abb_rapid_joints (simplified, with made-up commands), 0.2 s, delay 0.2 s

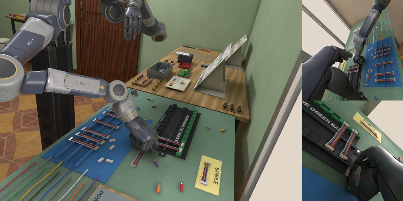R joints 71 62 -116 104 21 -52 62, 466 -237 -3, 2 1 -100, 100 -1 2, 4, tips 14 33 107, 19 59 108, 6 45 63, -10 43 56, -22 42 51. L joints 47 75 -42 144 96 -84 27, 248 40 319, 10 -24 -97, -37 89 -26, 96, tips 15 12 123, 21 -106 124, 4 -106 125, -13 -107 122, -28 -104 102. Torso joints 581. Base. Camera 633 -815 490, -24 87 -44, 94 33 12
T_ROB_R: MoveAbsJ [70.7,62.2,-116.1,104.5,21.1,-51.5,62.1], v10, fine, tool0;
T_ROB_R: g_MoveTo 3.7;
T_ROB_R: Set_thumb [14.1,33.3,107.1];
T_ROB_R: Set_index [18.6,59.2,108.4];
T_ROB_R: Set_middle [6.4,44.7,62.6];
T_ROB_R: Set_ring [-10.2,43.0,56.0];
T_ROB_R: Set_little [-21.9,41.6,50.6];
T_ROB_L: MoveAbsJ [46.5,75.1,-42.5,143.9,95.7,-83.5,27.1], v10, fine, tool0;
T_ROB_L: g_MoveTo 96.0;
T_ROB_L: Set_thumb [15.1,12.0,123.1];
T_ROB_L: Set_index [21.1,-105.7,124.2];
T_ROB_L: Set_middle [4.0,-106.2,125.3];
T_ROB_L: Set_ring [-12.5,-106.9,121.5];
T_ROB_L: Set_little [-28.1,-104.4,102.2];
Set_torso [581.3];
Set_base [0.0,0.0,0.0];

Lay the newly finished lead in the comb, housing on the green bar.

T_ROB_R: MoveAbsJ [70.8,62.2,-116.2,104.3,21.0,-51.5,62.1], v10, fine, tool0;
T_ROB_R: g_MoveTo 8.4;
T_ROB_R: Set_thumb [14.1,30.1,106.9];
T_ROB_R: Set_index [18.5,62.3,108.3];
T_ROB_R: Set_middle [6.5,44.7,62.5];
T_ROB_R: Set_ring [-10.6,42.5,55.6];
T_ROB_R: Set_little [-21.5,41.6,50.5];
